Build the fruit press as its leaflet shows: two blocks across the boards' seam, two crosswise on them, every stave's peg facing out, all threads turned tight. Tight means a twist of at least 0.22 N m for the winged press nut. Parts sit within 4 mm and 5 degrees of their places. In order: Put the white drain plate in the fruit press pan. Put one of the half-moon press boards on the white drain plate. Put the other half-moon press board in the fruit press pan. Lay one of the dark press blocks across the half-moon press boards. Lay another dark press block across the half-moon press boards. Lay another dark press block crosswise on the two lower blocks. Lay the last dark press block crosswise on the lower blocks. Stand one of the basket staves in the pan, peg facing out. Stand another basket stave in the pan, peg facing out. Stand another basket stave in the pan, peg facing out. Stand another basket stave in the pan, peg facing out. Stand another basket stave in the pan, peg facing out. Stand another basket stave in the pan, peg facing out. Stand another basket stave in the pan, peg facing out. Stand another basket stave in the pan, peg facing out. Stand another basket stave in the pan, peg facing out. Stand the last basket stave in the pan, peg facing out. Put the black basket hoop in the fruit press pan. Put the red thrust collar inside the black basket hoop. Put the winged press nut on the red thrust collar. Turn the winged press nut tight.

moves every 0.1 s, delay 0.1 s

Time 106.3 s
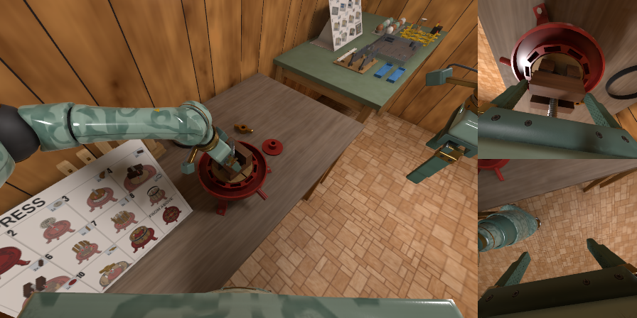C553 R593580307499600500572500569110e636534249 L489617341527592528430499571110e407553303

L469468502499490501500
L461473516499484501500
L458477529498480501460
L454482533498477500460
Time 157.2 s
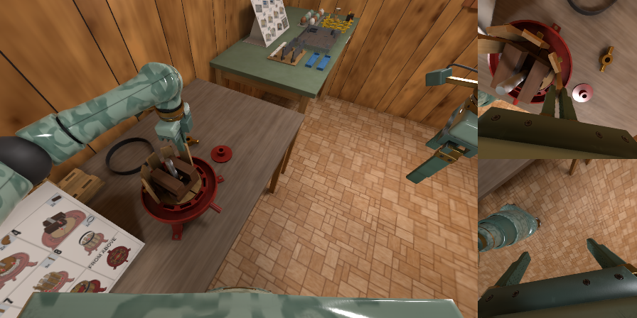C553 R593580307499600500572500569110e636534249 L456613347499600500521500598009e405565297

L500500499
hold
L500501499
L500507499
L500513499
L500511499
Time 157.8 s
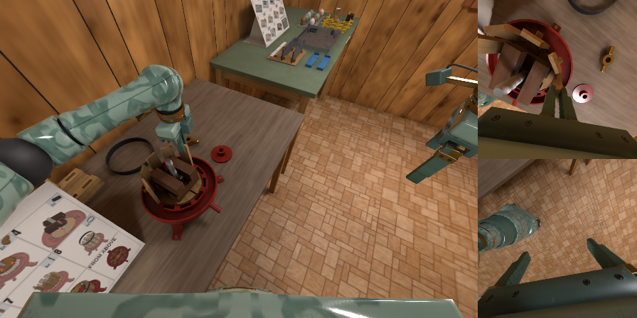C553 R593580307499600500572500569110e636534249 L457615347499600500521500598009e405566297

L500504499500500500511
hold
hold
hold
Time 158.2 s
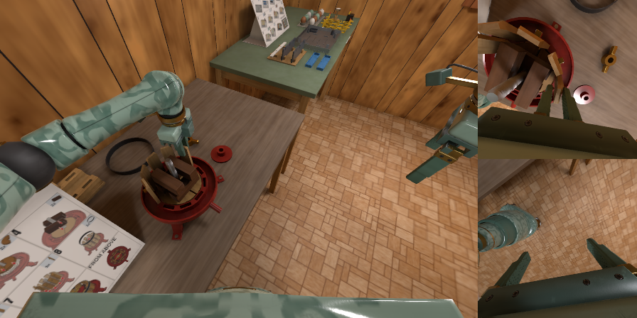C553 R593580307499600500572500569110e636534249 L457617347499600500521500598020e405567297

hold
hold
L499484500
L496470499500499500500
